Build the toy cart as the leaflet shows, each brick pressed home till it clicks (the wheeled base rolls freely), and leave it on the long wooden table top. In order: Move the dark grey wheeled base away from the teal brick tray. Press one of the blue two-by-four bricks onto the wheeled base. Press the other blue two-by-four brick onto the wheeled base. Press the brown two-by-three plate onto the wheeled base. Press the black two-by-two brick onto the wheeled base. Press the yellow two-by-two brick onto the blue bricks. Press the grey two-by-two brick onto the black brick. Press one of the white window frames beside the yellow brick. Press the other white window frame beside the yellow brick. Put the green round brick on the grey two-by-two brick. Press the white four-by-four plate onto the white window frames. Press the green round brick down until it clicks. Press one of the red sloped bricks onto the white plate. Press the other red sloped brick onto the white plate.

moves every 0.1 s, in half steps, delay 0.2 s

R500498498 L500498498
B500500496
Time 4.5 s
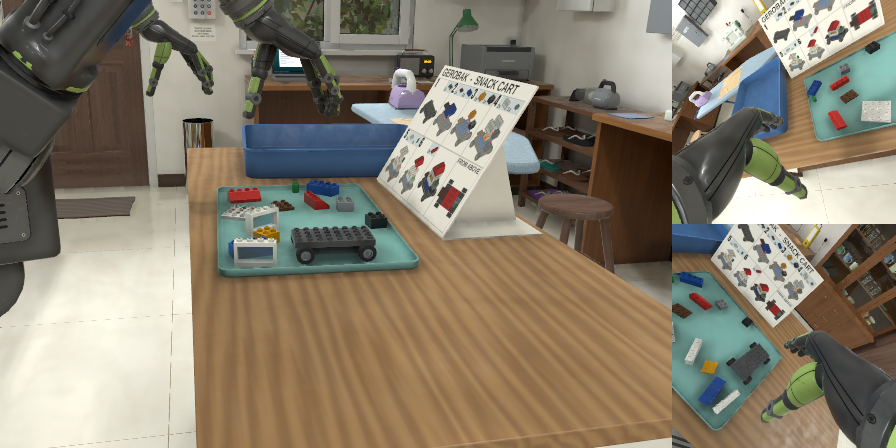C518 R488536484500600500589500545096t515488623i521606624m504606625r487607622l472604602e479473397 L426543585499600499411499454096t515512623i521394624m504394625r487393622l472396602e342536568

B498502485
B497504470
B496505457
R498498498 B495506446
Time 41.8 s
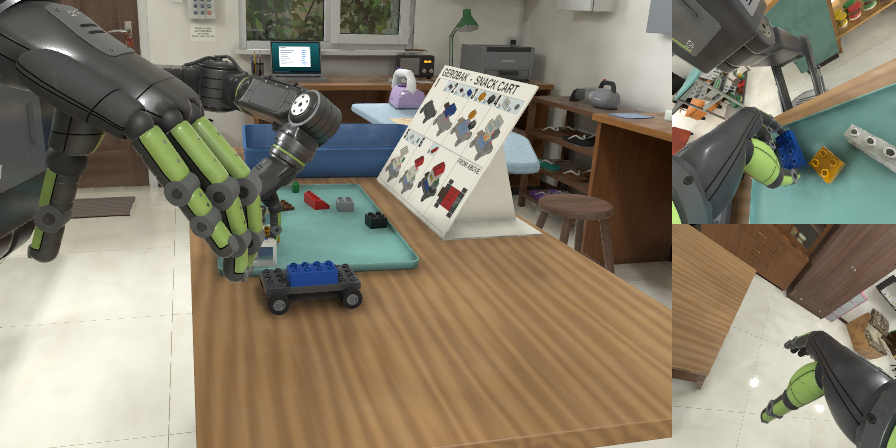C518 R476536338500600500600500495096t515488623i521606624m504606625r487607622l472604602e390525314 L472591495500600500590500543038t515490625i515417626m506456571r490460563l479461557e449537559

L498496502
L498482502m500500497r500499497l500500498
L500460500
L500434498500502500500m500500497r500499498l500499498
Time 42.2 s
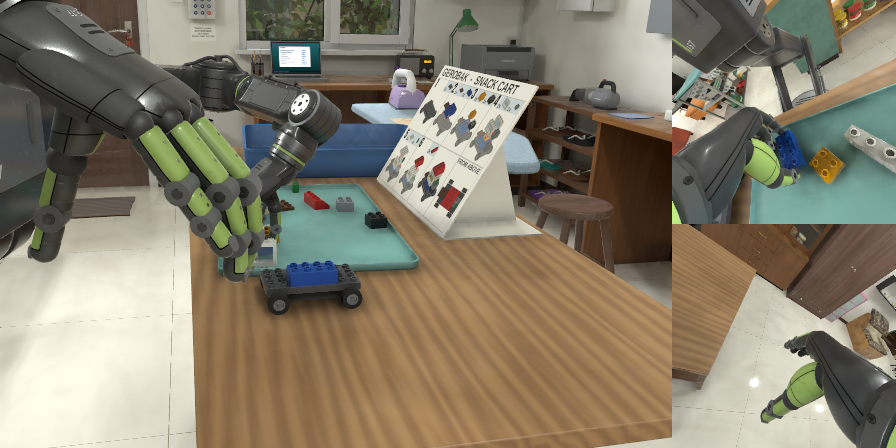C518 R476536338500600500600500495096t515488623i521606624m504606625r487607622l472604602e390525314 L472590495500600500590500543038t515490624i515417625m506456567r490460560l479461554e449537559

L506420491500506500500e514464488
L528432461500510500500e541468457
L550454428500514500500m500499498r500499499l500499499e566476419
L559474414500516500500
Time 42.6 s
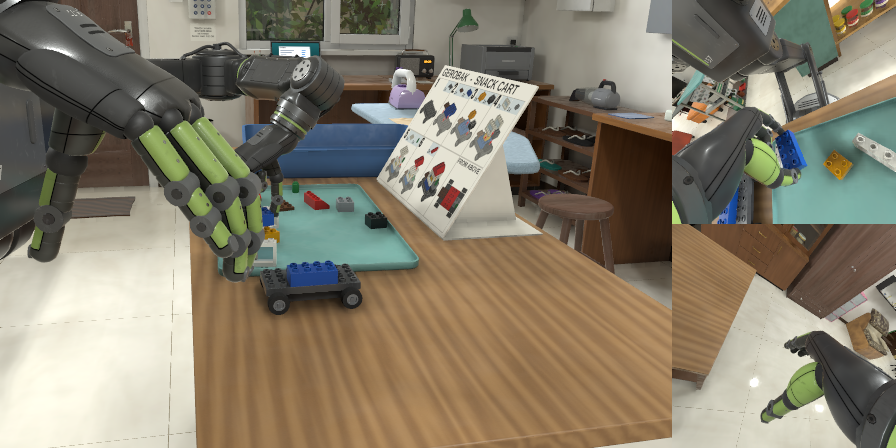C518 R476536338500600500600500495096t515488623i521606624m504606625r487607622l472604602e390525314 L473576493500600500592500540038t515490624i515417625m506456564r490459557l478460552e450532558

L559486414500514500500
L553492423500512500500r499499499l500499499
L547500436500512498500
L536508448498510498500
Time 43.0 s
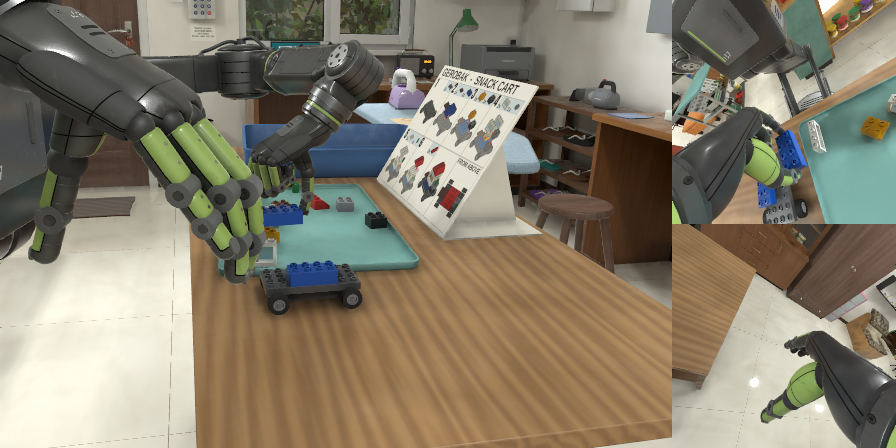C518 R476536337500600500600500495096t515488623i521606624m504606625r487607622l472604602e390525314 L486571474499600500595501530039t515490624i515417625m506455562r490458557l478459551e464529538

L528514459498508498500
L519518473e513500456
L511518484
L505510493
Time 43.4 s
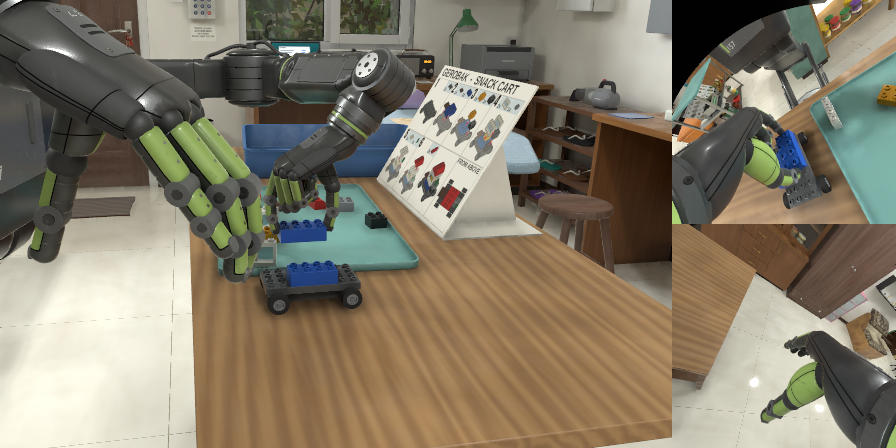C518 R476536338500600500600500495096t515488623i521606624m504606625r487607622l472604602e390525314 L494573462500600500597500523039t515490624i515417625m506455562r490458556l478458551e470529521

hold
hold
hold
hold
L500512502
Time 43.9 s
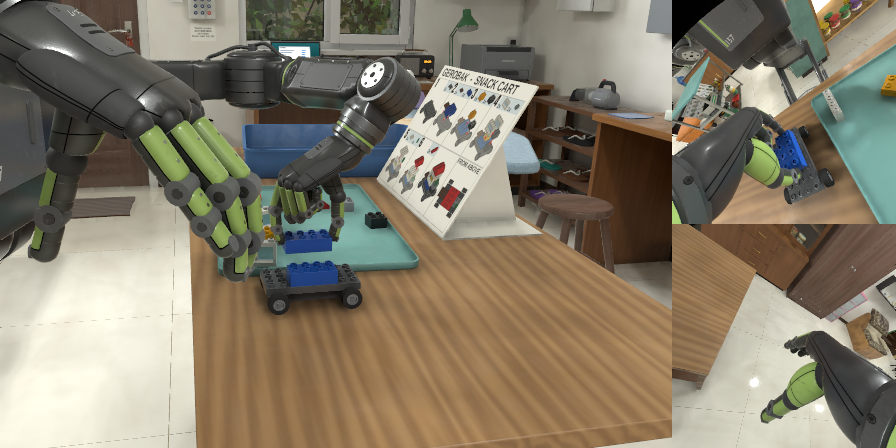C518 R476536338500600500600500495096t515488623i521606624m504606625r487607622l472604602e390525314 L495575461500600500597500523039t515490624i515417625m506455562r490458556l478458551e471530517

L500524500
L500526500
L500520502
L497512504
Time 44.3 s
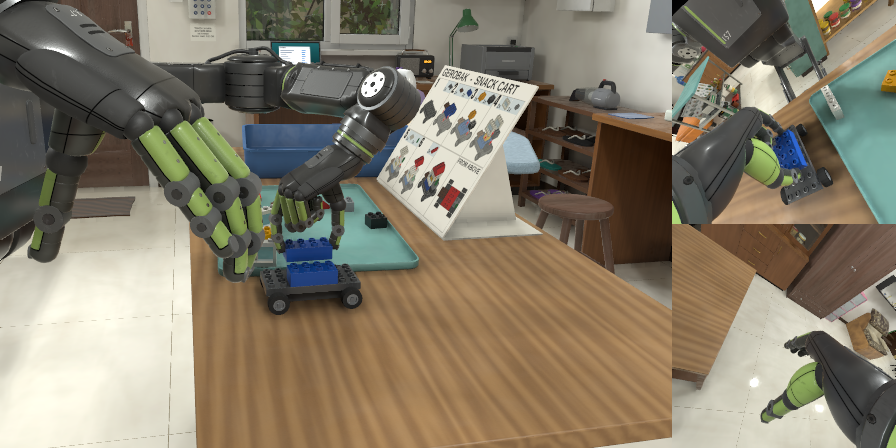C518 R476536338500600500600500495096t515488623i521606624m504606625r487607622l472604602e390525314 L496579460500600500597500523039t515490624i515417625m506455562r490458556l478458551e471531517

Lt500482498i502519498r500499500
hold
hold
hold
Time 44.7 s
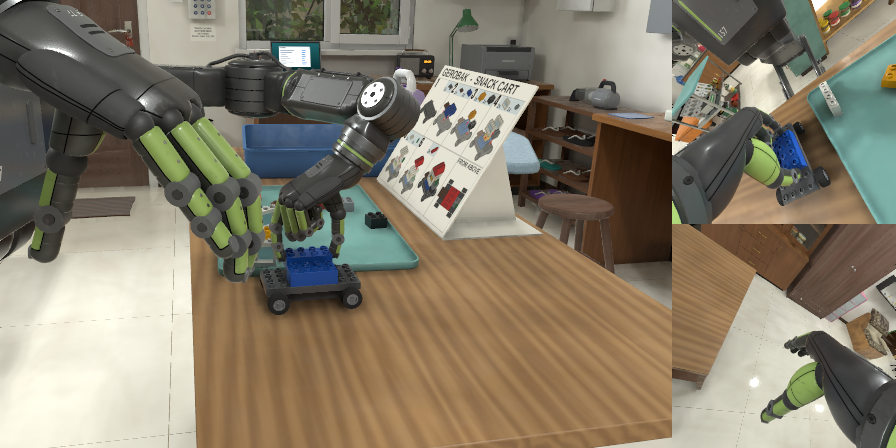C518 R476536338500600500600500495096t515488623i521606624m504606625r487607622l472604602e390525314 L496581461500600500597500523039t515490624i515417626m506455562r490457556l478458551e471533517

L498500500502500500500
L498504498
L498506498
hold
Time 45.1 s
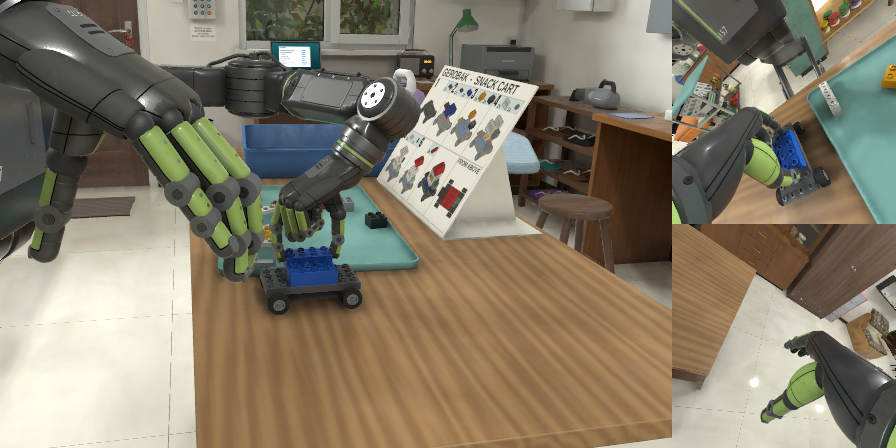C518 R476536338500600500600500495096t515488623i521606624m504606625r487607622l472604602e390525314 L496582460500600501597500523039t514490624i515417626m506455562r490457556l478458551e471533517

L498502502
L498504502
hold
L500500502
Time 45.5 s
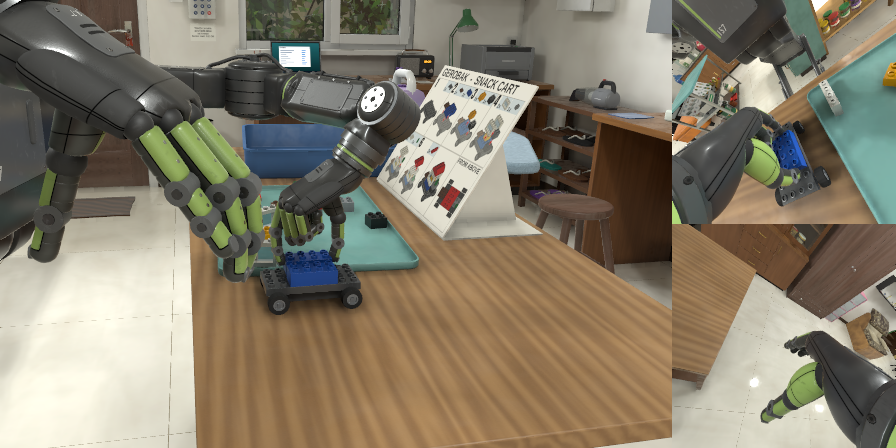C518 R476536338500600500600500495096t515488623i521606624m504606625r487607622l472604602e390525314 L495583460500600501597500523039t514490624i515417626m506455562r490457556l478458551e471534516

hold
hold
hold
hold
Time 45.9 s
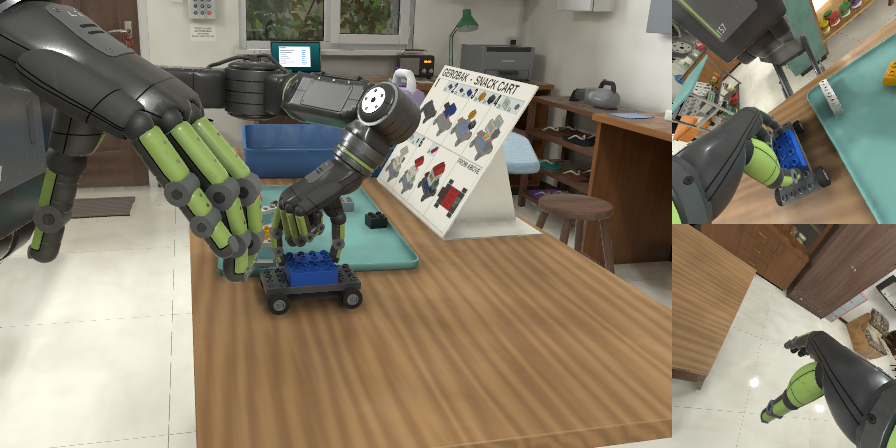C518 R476536338500600500600500495096t515488623i521606624m504606625r487607622l472604602e390525314 L496583460500600501597500523039t514490624i515417626m506455562r490457556l478458551e471534516

L498504502t502471495i503529494m500500501l501500501
L498508502t503458489i504541488
L500512502t503457489
L500514502t504457488i506542487
L498518500
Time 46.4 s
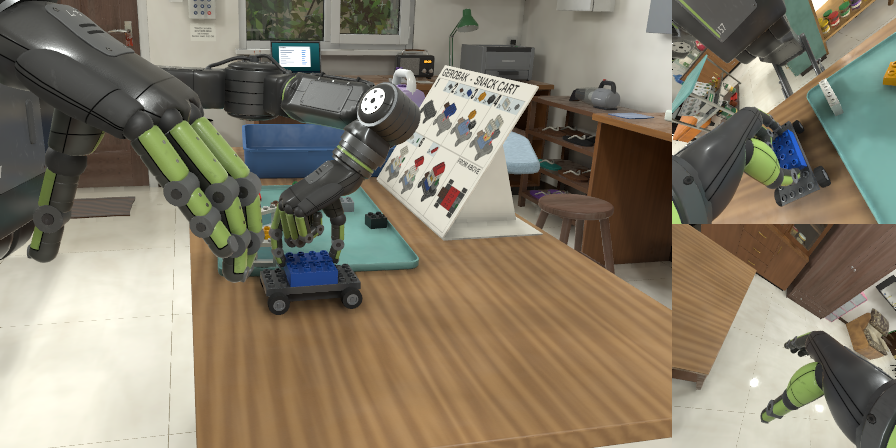C518 R476536338500600500600500495096t515488623i521606624m504606625r487607622l472604602e390525314 L496583460500600501597500523038t514490624i513418625m506455563r490457556l478458551e471534516

L498520502500500500500m500500499
L499520506501500494500
L497520507504502491500
L497518507
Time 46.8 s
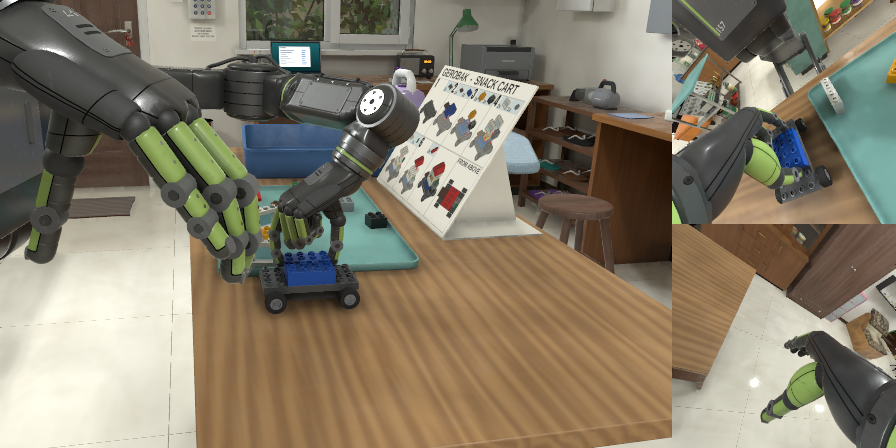C518 R475536337500600500600500495096t515488623i521606624m504606625r487607622l472604602e390525314 L496584459501600500597499524038t518489624i524418626m506455563r490457556l478458551e471534516

hold
L502518509498502510500
L502518509496504520500
L503516507497504516500
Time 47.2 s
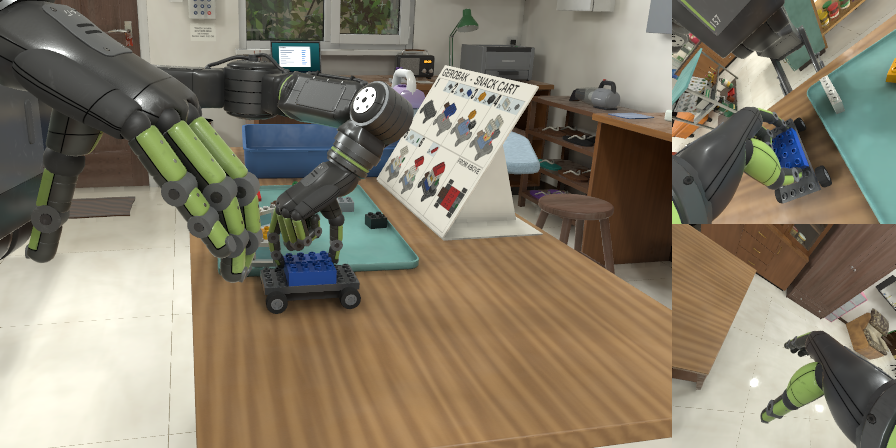C518 R475536337500600500600500495096t515488623i521606624m504606625r487607622l472604602e391525314 L495584459504600501597496525038t518490624i525419626m506455562r490457556l478458551e471534517

L499516504499504504500e502504490
L495514503502502490500e500496508
L493514503505502483500e496490520
L495514503504502489500
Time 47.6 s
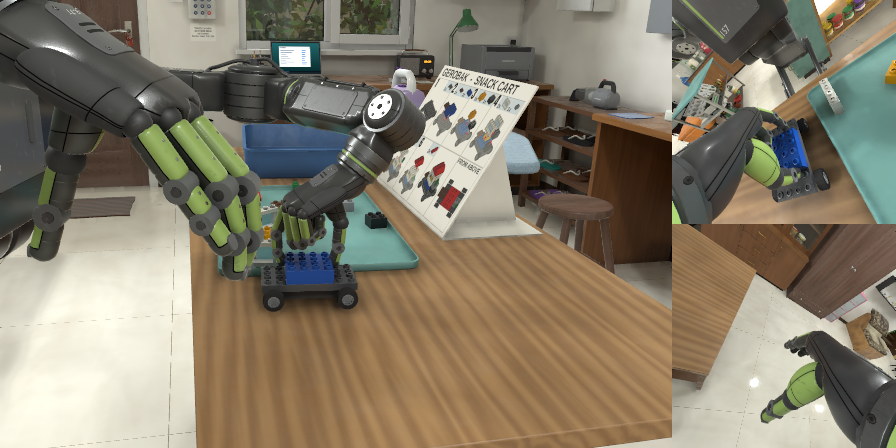C518 R476536338500600500600500495096t515488623i521606624m504606625r487607622l472604602e391525314 L496584460498600500597502524037t515489624i527419626m506455562r490457556l478458551e471535515

hold
L501514504499502504500t507457488i493540488l500500499
L503514507496502509500
hold
